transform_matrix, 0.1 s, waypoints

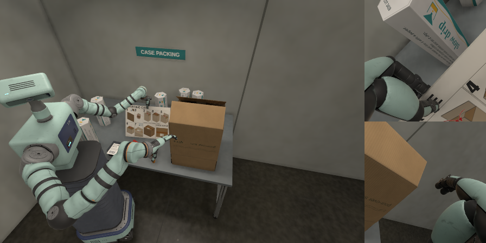R 591 -236 545, 36 22 -91, 77 48 42, 81, tips 12 -31 89, 17 110 90, 4 111 90. L 477 542 254, -8 -23 -97, -29 -92 25, 0, tips 12 -33 104, 18 -42 106, 1 -43 105. Base. Camera 590 -772 1157, 12 76 -64, 99 -16 0
right matrix: -0.526 0.772 0.357 0.591 0.851 0.478 0.219 -0.236 -0.001 0.419 -0.908 0.545; gripper: 0.081; thumb: 0.012 -0.031 0.089; index: 0.017 0.110 0.090; middle: 0.004 0.111 0.090
left matrix: 0.954 -0.290 -0.076 0.477 -0.300 -0.925 -0.235 0.542 -0.002 0.246 -0.969 0.254; gripper: 0.000; thumb: 0.012 -0.033 0.104; index: 0.018 -0.042 0.106; middle: 0.001 -0.043 0.105
base: 0.000 0.000 0.000

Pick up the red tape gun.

right matrix: -0.524 0.774 0.356 0.590 0.852 0.476 0.219 -0.236 0.000 0.418 -0.909 0.545; thumb: 0.013 -0.031 0.088
left matrix: 0.954 -0.290 -0.077 0.437 -0.300 -0.925 -0.233 0.559 -0.003 0.246 -0.969 0.255; thumb: 0.017 -0.061 0.088; index: 0.015 -0.021 0.094; middle: 0.004 -0.034 0.099
base: 0.000 0.001 -0.001
